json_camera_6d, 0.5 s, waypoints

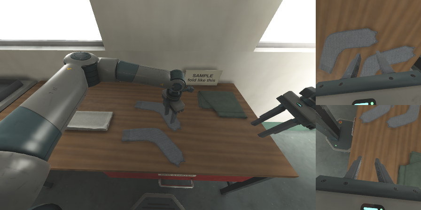R 426 101 494, -42 62 67, 4 -72 69, 46. L 66 70 670, -3 65 76, 46 69 -57, 52. Base. Head 2 46. Camera 1448, 0 -69 -72
{"right": {"position": [0.426, 0.101, 0.494], "rotation": [-0.907, -0.316, -0.277, 0.039, -0.720, 0.693], "gripper": 0.046}, "left": {"position": [0.066, 0.070, 0.670], "rotation": [0.889, -0.330, 0.316, 0.456, 0.686, -0.566], "gripper": 0.052}, "base": [0.000, 0.000, 0.000], "head": [0.035, 0.803]}

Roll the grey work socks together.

{"right": {"position": [0.425, 0.100, 0.494], "rotation": [-0.908, -0.315, -0.276, 0.039, -0.720, 0.693], "gripper": 0.046}, "left": {"position": [0.065, 0.070, 0.669], "rotation": [0.889, -0.331, 0.315, 0.456, 0.686, -0.567], "gripper": 0.052}, "base": [-0.002, -0.034, 0.002], "head": [0.038, 0.804]}
